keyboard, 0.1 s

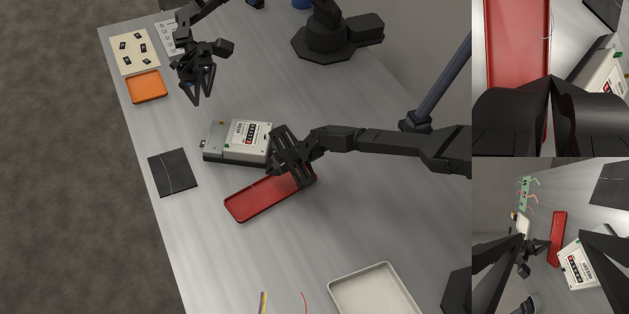R -120 796 868, 21 54 -82, -48 79 39, 66. L 36 936 746, -53 82 21, -45 -48 76, 0. Camera 992, -4 76 65, 100 5 0

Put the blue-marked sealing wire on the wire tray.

R> x1 L> d8 f8 s6 l2
